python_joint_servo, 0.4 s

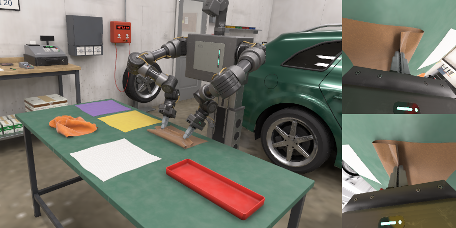R joints 78 8 -127 126 -62 -65 109, 392 -77 831, 50 24 -83, -86 0 -51, 2. L joints 77 16 -126 128 -56 -67 97, 392 101 831, 50 -24 -83, 86 0 51, 2. Torso joints 783. Base. Camera 1383 981 1389, -67 -68 -31, -72 69 5
right.servo_j([1.368, 0.143, -2.218, 2.205, -1.085, -1.139, 1.908])
right.gripper.move(0.002)
left.servo_j([1.342, 0.277, -2.192, 2.237, -0.975, -1.164, 1.700])
left.gripper.move(0.002)
torso.move(0.783)
base.move(0.000, 0.000, 0.000)

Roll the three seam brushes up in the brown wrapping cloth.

right.servo_j([1.367, 0.145, -2.219, 2.206, -1.084, -1.142, 1.906])
right.gripper.move(0.024)
left.servo_j([1.337, 0.280, -2.192, 2.237, -0.967, -1.168, 1.690])
left.gripper.move(0.022)
